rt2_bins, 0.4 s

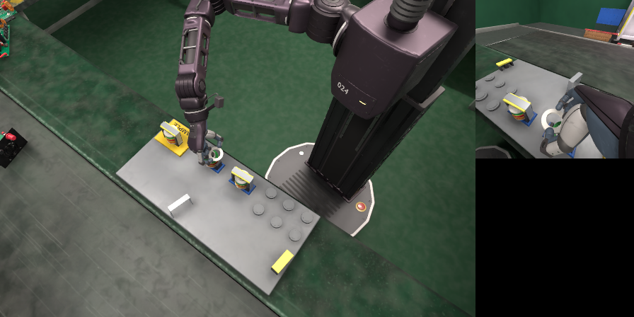R 436 -167 844, -35 44 -83, 92 35 -20, 22, tips 14 15 91, 14 62 92, 5 37 55, -9 35 49, -18 34 45. Base. Camera 675 207 1617, -31 -37 -87, -76 65 0

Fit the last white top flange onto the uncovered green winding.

0 131 117 117 128 128 128 234 128 128 128 128 128 128 128 128 128 128 128 128 128 128 128 128 128 128
